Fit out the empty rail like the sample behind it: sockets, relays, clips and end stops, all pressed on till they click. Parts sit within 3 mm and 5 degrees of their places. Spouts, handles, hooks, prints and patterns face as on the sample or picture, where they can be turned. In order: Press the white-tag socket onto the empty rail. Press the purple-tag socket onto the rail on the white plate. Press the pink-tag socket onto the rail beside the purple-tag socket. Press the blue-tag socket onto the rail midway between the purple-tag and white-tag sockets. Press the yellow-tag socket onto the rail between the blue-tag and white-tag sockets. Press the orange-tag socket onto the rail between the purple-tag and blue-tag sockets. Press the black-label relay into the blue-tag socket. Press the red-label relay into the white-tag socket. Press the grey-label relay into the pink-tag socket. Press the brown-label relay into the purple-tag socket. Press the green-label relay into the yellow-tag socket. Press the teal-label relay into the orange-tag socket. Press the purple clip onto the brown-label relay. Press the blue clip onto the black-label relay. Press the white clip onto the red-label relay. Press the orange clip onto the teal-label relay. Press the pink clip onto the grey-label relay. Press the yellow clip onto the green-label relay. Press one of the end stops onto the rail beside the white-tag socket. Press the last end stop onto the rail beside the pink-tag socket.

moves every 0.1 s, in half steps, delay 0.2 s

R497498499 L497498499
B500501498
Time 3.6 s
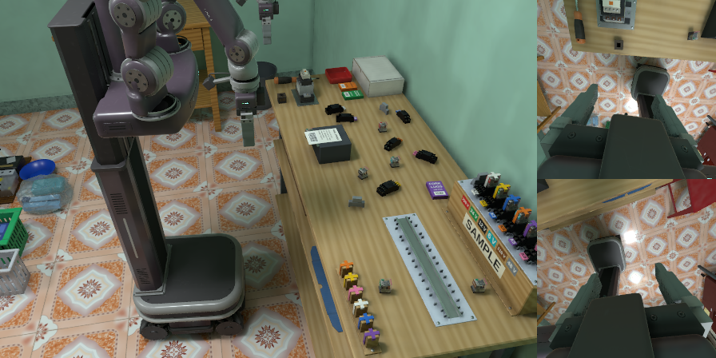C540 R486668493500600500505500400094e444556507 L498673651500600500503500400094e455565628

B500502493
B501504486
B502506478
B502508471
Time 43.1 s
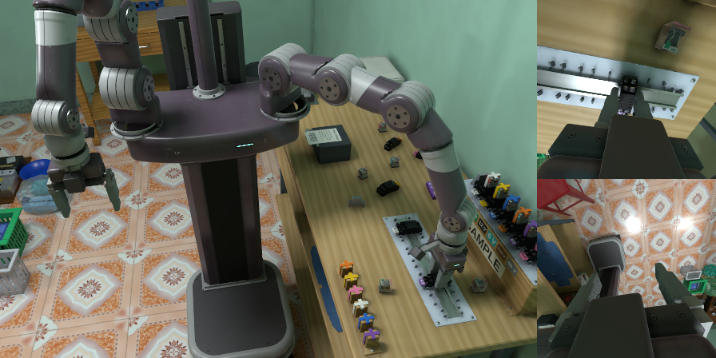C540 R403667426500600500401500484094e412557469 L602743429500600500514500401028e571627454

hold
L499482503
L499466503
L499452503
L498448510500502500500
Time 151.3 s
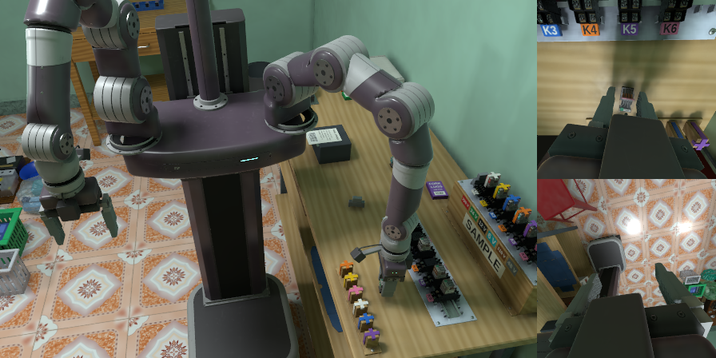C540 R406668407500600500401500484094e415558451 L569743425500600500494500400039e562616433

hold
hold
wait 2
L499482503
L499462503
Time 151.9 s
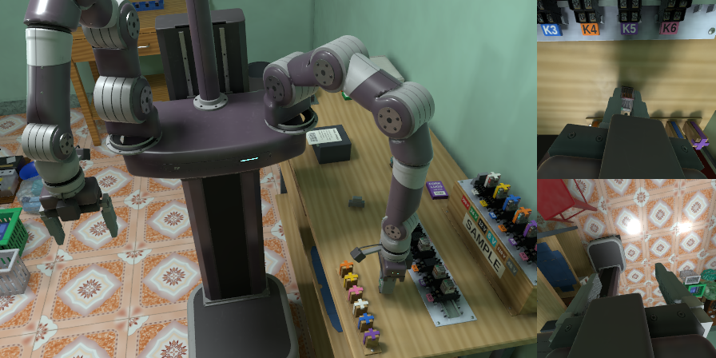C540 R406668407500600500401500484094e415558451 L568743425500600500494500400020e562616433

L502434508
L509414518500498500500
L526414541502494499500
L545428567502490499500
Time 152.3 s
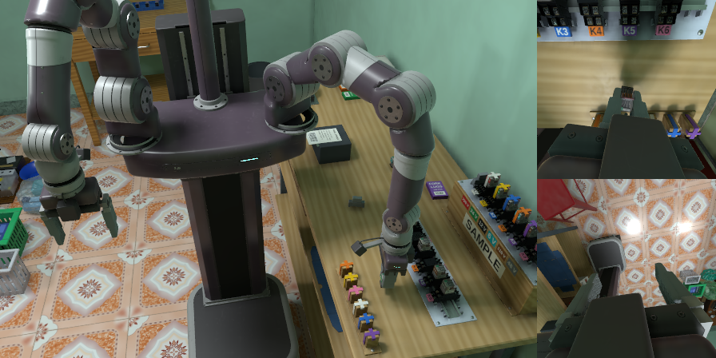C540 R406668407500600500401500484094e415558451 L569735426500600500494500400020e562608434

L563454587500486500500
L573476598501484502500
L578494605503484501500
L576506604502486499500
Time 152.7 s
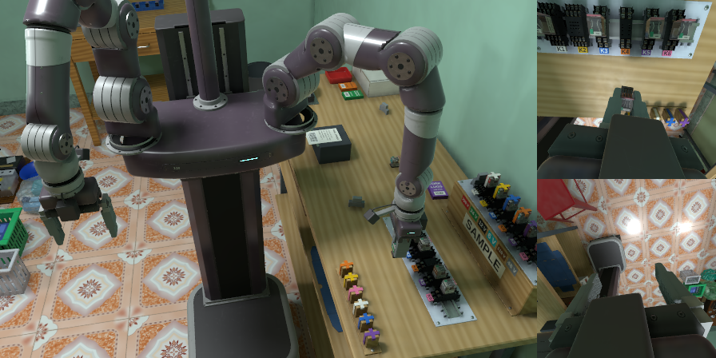C540 R406668407500600500401500484094e415558451 L578720438500600499501499400020e567594447

L563524587501488497500
L548538568501490497500
L528544540502494499500
L510540517
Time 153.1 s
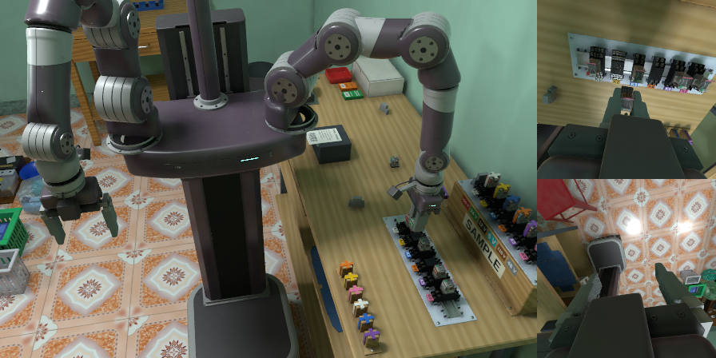C540 R406667407500600500401500484094e415558451 L593722458500600499511499401020e578596464

L502524504
L498508501
hold
hold
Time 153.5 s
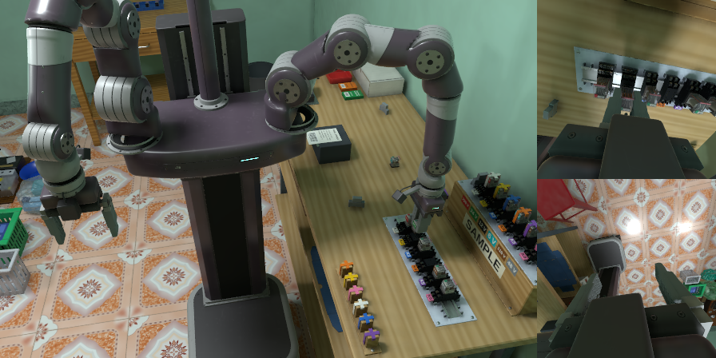C540 R406667407500600500401500484094e415558451 L597730463500600500514500401020e582604467

L498508501
L498518501500498500500
L498518501
L498512501
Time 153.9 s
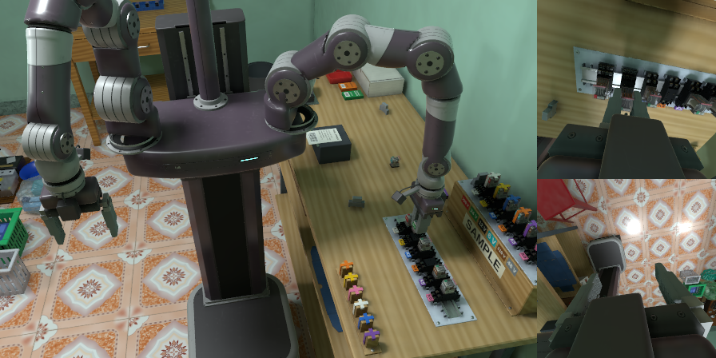C540 R406667407500600500401500484094e415558451 L597731463500600500514500401020e582605467

hold
L498500501
L500500500
L502500499
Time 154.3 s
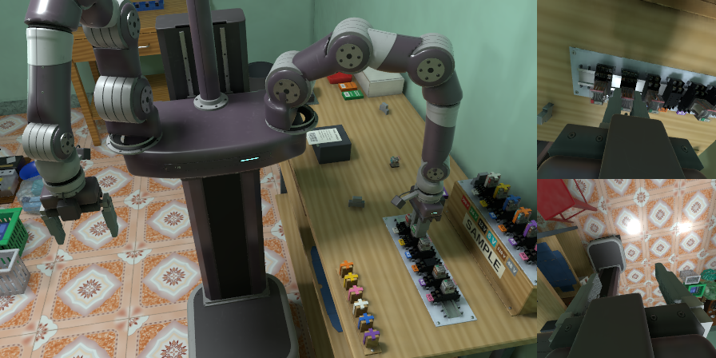C540 R406667407500600500401500484094e415558451 L597734463500600500515500401020e583608467

L504500498
hold
L500502500
L498502501
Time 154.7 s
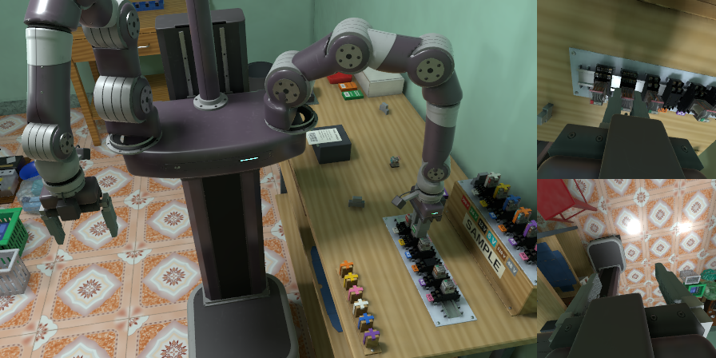C540 R406668407500600500401500484094e415558451 L597734463500600500515500401020e583608467

hold
hold
L498504501
L498508501
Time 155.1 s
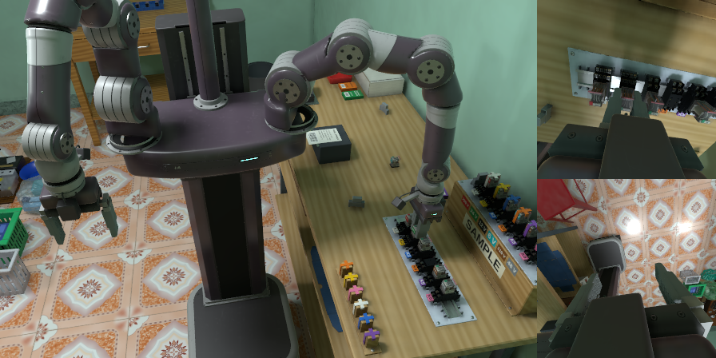C540 R406667407500600500401500484094e415558451 L597735463500600500515500401020e583609467

L499514503
L499518503
L498524501
L498526501
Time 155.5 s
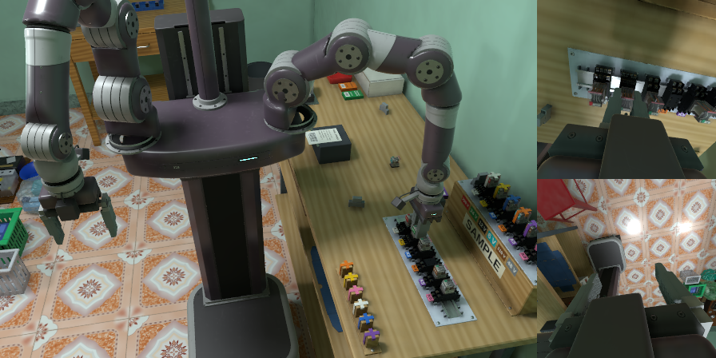C540 R406668407500600500401500484094e415558451 L597735463500600500515500401020e583609467

L499526503
L499524503
L499516503
L499506503
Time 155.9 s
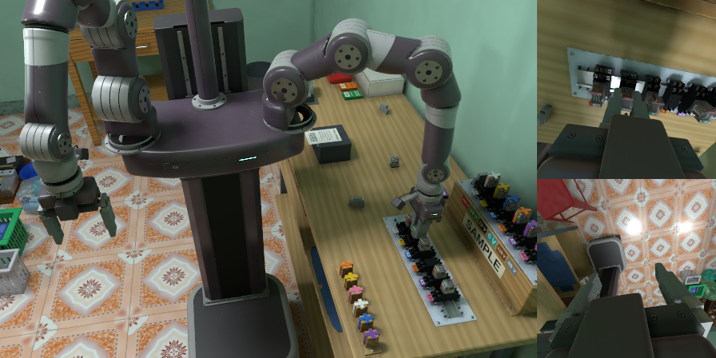C540 R405668407500600500401500484094e415558451 L597735463500600500515500401020e583610467

L499500503
L498494501
hold
hold
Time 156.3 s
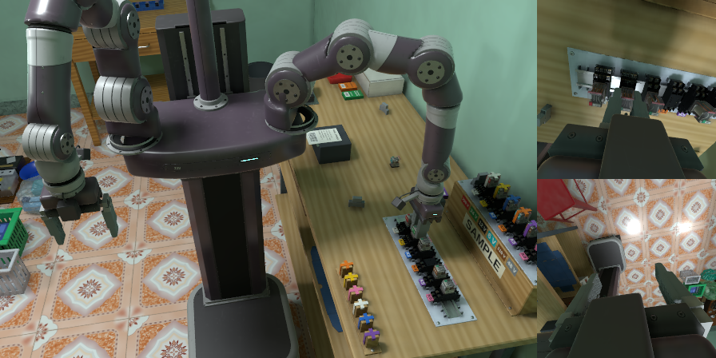C540 R406668407500600500401500484094e415558451 L597735463500600500515500401020e583609467

hold
L499496503500500500510
hold
L496498502
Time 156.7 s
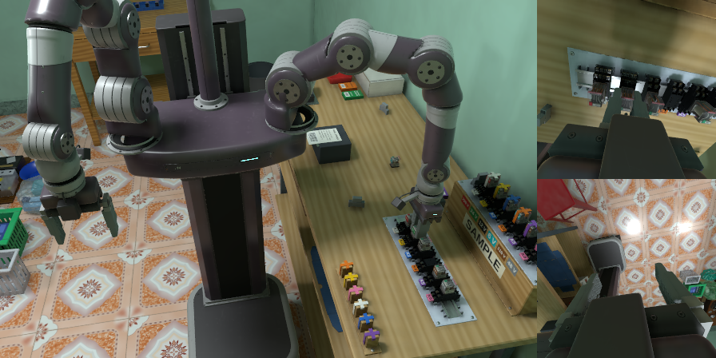C540 R406667407500600500401500484094e415558451 L597735463500600500515500401025e583609467

hold
hold
hold
hold
hold
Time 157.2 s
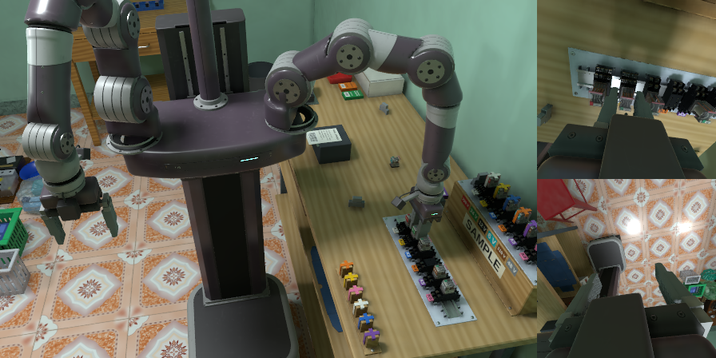C540 R406667407500600500401500484094e415558451 L597735463500600500515500401030e583609467

L498482501
L498464501
L497450504
L498444510
L499452536
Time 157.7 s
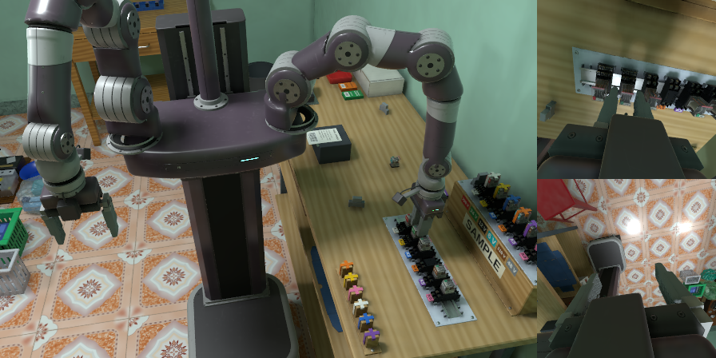C540 R406667407500600500401500484094e415558451 L597730463500600500515500401030e582605467

L500470566500500500509
L504488598
L505500617
L504506626500498500500
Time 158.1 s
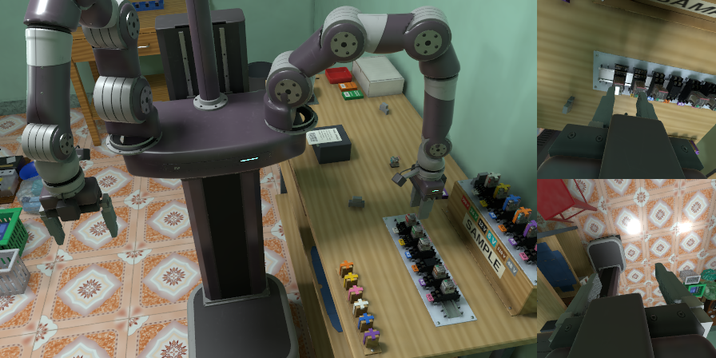C540 R406668407500600500401500484094e415558451 L598722470500600500515500401039e580596474

L505508628
L505508628
L503508627
L503506627
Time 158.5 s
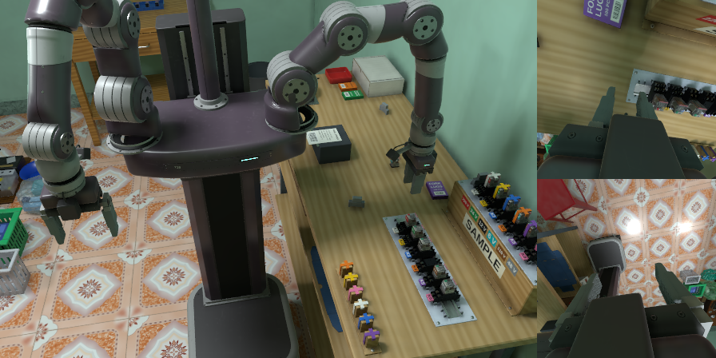C540 R406667407500600500401500484094e415558451 L600723499500600499516499401039e581597494

L504508626
L504508626
L505508624
L503512609
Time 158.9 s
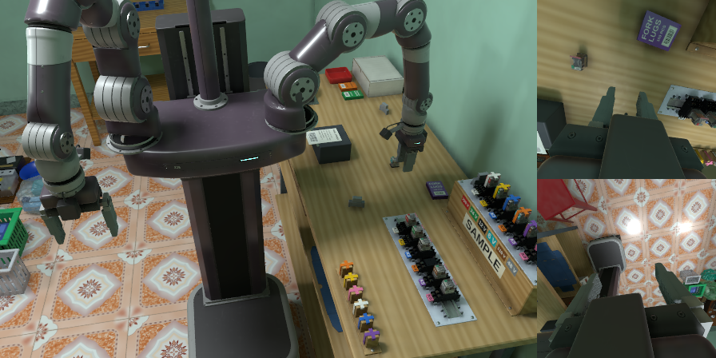C540 R406667407500600500401500484094e415558451 L601725526500600499516499401039e578601514

L503516590
L502522556
L501528526
L499520507
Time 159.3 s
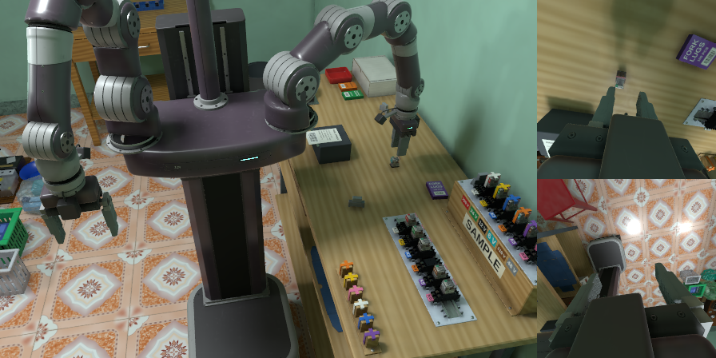C540 R406667407500600500401500484094e415558451 L602728547500600499516499401039e574608528

hold
hold
hold
hold
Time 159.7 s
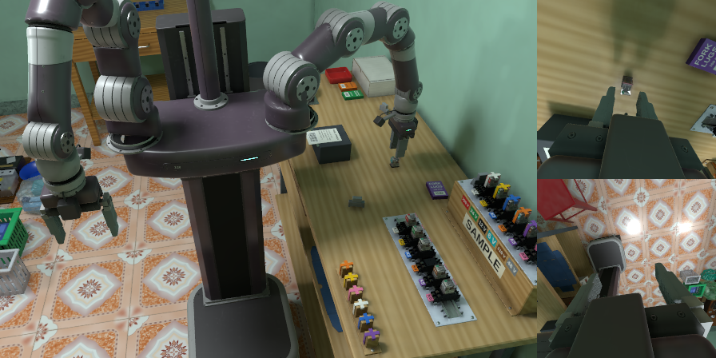C540 R406667407500600500401500484094e415558451 L602732549500600499516499401039e574613530

hold
L501498497
hold
L498498496
hold
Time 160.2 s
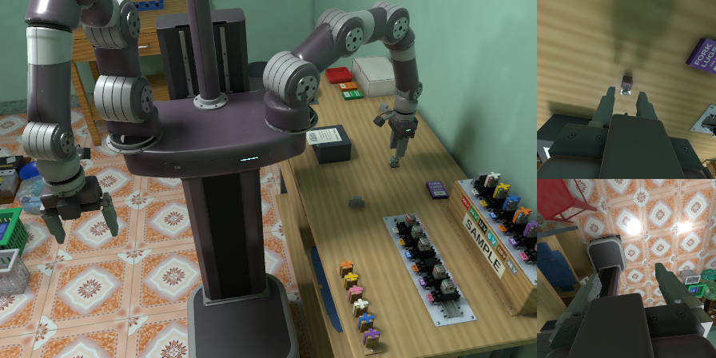C540 R406667407500600500401500484094e415558451 L602732549500600500516500401039e574613530

hold
L498514501
L496530502500502500500
L496538502
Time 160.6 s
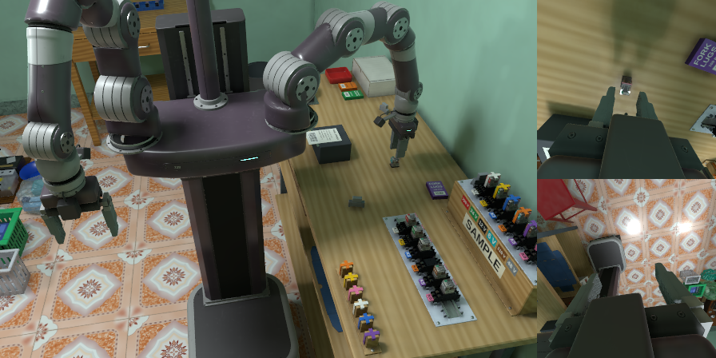C540 R406667407500600500401500484094e415558451 L602732549500600500516500401039e574613530

L500536500
L499528498502500499500
L499518498
L497510499
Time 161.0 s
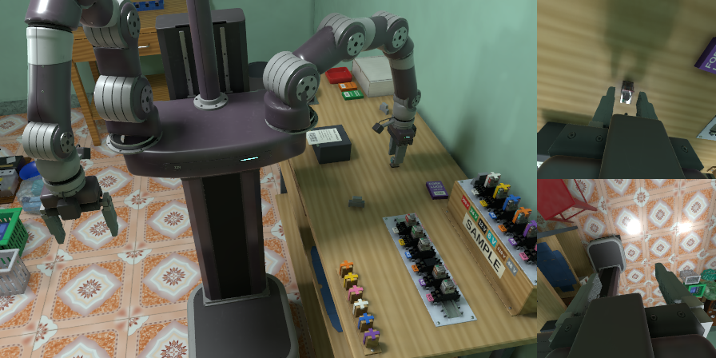C540 R406667407500600500401500484094e415558451 L602740549500600499515499401039e575620531

L497506499
hold
hold
hold
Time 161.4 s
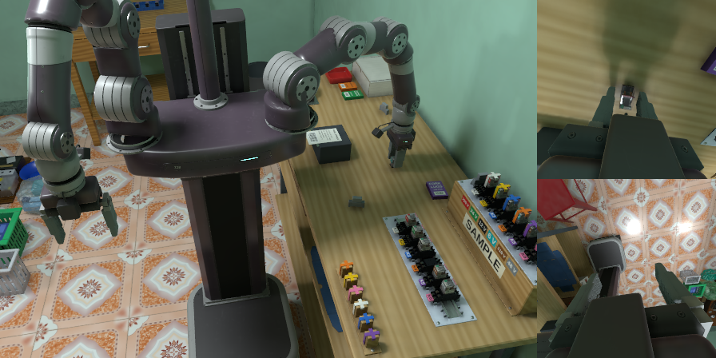C540 R406667407500600500401500484094e415558451 L602743549500600500515500401039e575623531

L499498498500500500461
hold
hold
hold
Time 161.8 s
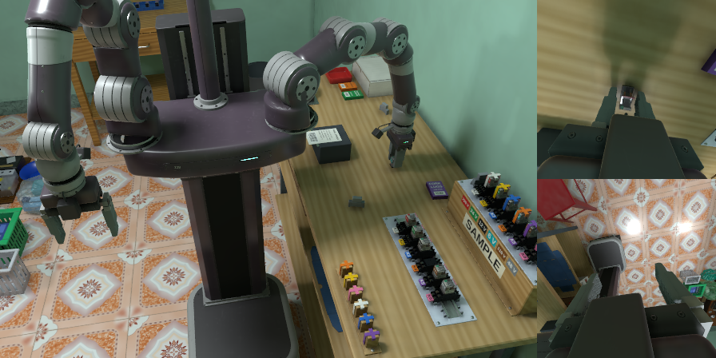C540 R406667407500600500401500484094e415558451 L602743549500600500515500401020e575623531

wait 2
L497482499
L499462498
L498438492
L497420479
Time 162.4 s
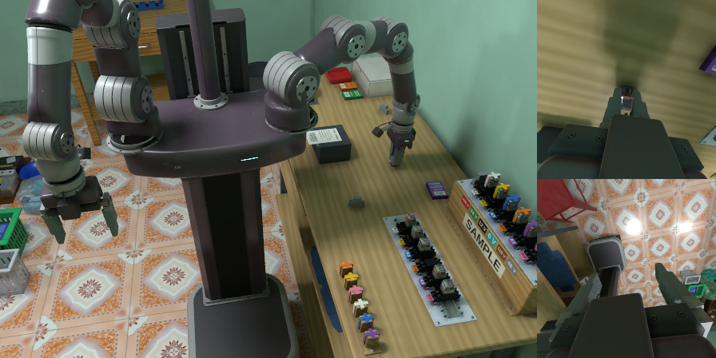C540 R406667407500600499401500484094e415558451 L602741549500600500515500401020e575622530

L497416451
L498424421
L498442397
L498460384
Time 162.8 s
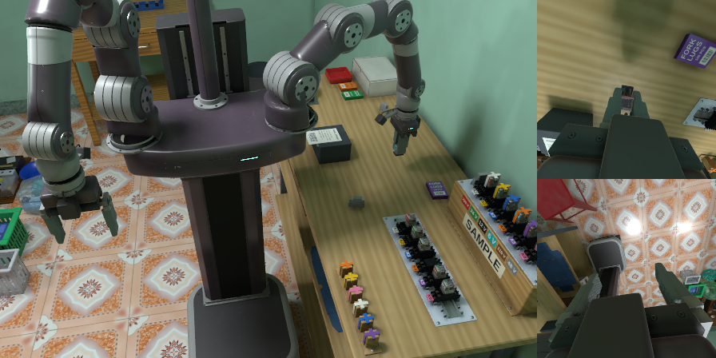C540 R406667408500600499401500484094e415558451 L602727544501600500515500401020e574607527

L497476377
L496486376
L498492375
L497498373
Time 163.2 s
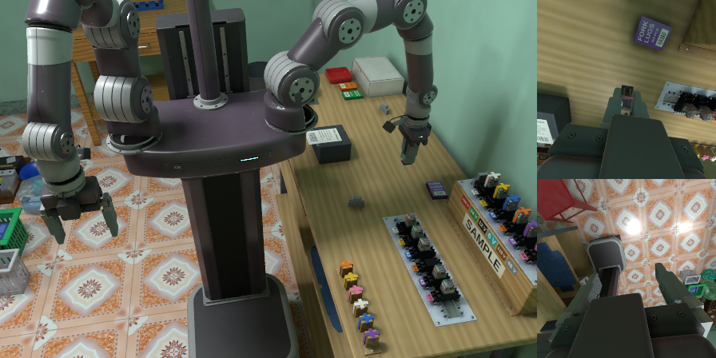C540 R406667407500600500401500484094e415558451 L602717518500600501515501401020e576595511

L497500373
L496500374
L498498375
L498498375
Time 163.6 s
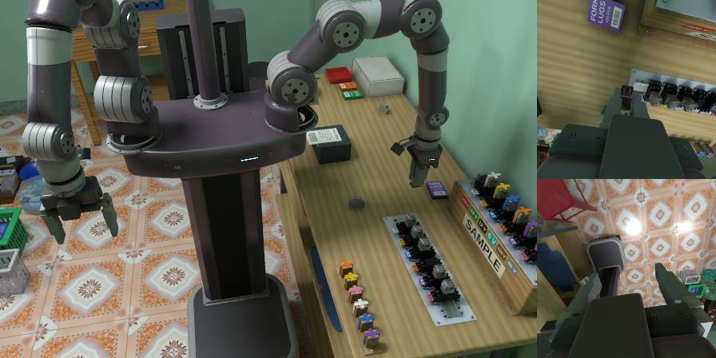C540 R406667407500600500401500484094e415558451 L602717495500600501515501401020e579593493

L496498374
L496500374
L499506377
L497518382
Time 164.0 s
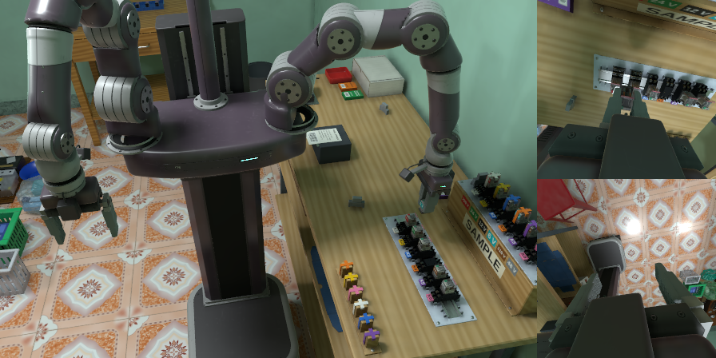C540 R406667407500600500401500484094e415558451 L601717465500600501515501401020e578593473

L496536402
L498550430
L500550462
L499540485
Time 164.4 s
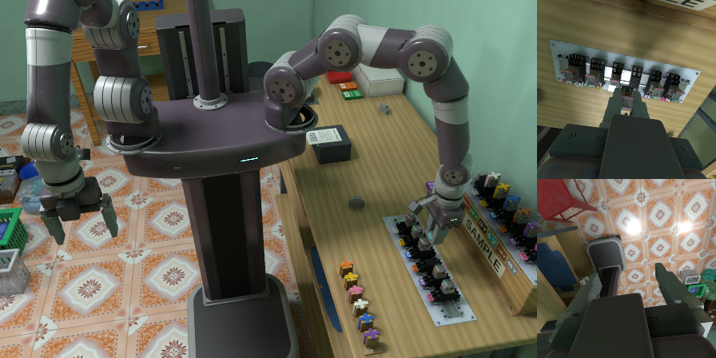C540 R406668407500600500401500484094e415558451 L600721445500600501515501401020e576599456

L498522496
hold
hold
hold
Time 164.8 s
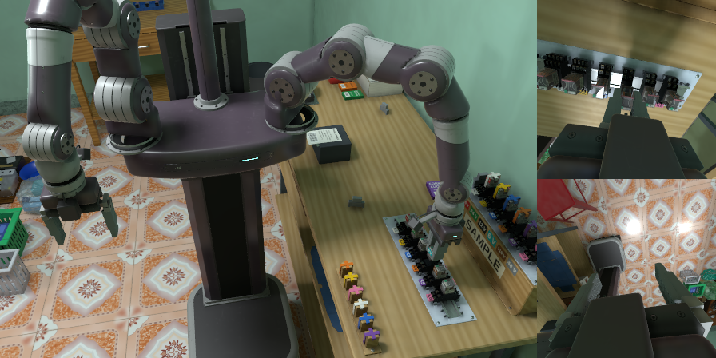C540 R406667407500600500401500484094e415558451 L601730440500600500515500401020e577607452

hold
hold
L497498504
hold
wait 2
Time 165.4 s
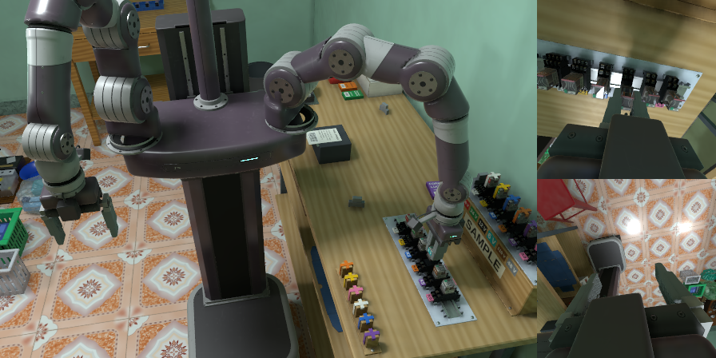C540 R406668407500600500401500484094e415558451 L601730440500600500515500401020e577607452

L496510502
L495520503
L495518503
L498510501
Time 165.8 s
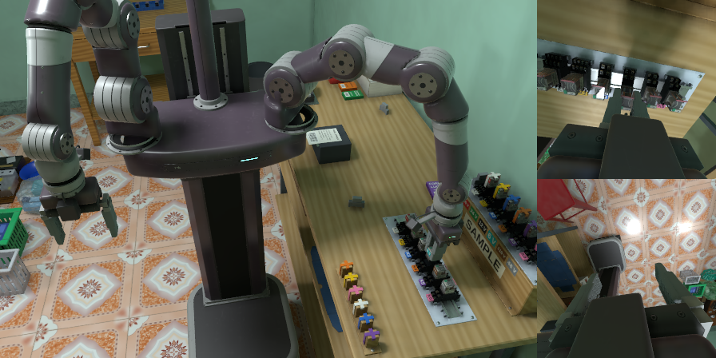C540 R406668407500600500401500484094e415558451 L600731440500600500515500401020e578608452

L500504500
hold
L503502501
hold
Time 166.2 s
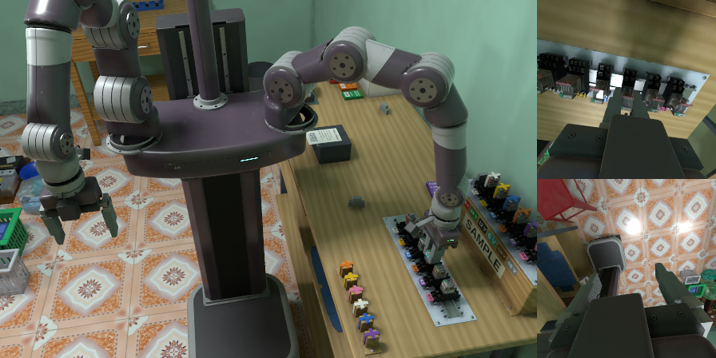C540 R406668407500600500401500484094e415558451 L600734440500600500515500401020e578611452

L504502500
hold
L501504502
L498502501
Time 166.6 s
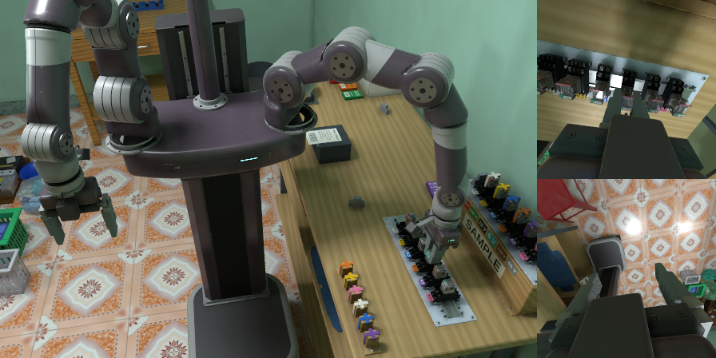C540 R406668407500600500401500484094e415558451 L600734440500600500515500401020e578611452

hold
hold
L499504503
L499510503
